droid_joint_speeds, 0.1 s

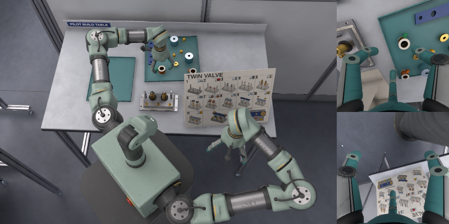R joints 105 37 -77 127 -111 124 139, 356 -140 289, 0 0 -100, 0 100 0, 142, tips 0 -82 147, 71 41 147, -71 41 147. L joints 101 66 -110 96 -115 95 66, 469 434 117, -1 0 -100, 41 91 -1, 79, tips 0 54 147, 39 -22 147, -38 -22 147. Torso joints 438. Base. Camera -85 -329 1436, 28 36 -89, 77 -64 -2

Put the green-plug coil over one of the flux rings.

[0.00, 0.00, 0.00, 0.00, 0.00, 0.00, 0.00, 0.00, 0.000, 0.000, 0.000, 0.000, 0.000, 0.000, 0.000, 0.000, 0.000, -0.28, -0.04, 0.04, -0.23, 0.05, -0.29, 0.02, 0.54, 0.000, -0.025, 0.000, 0.022, -0.014, 0.000, -0.031, -0.023, 0.000, 0.000, 0.000, 0.000, 0.00]
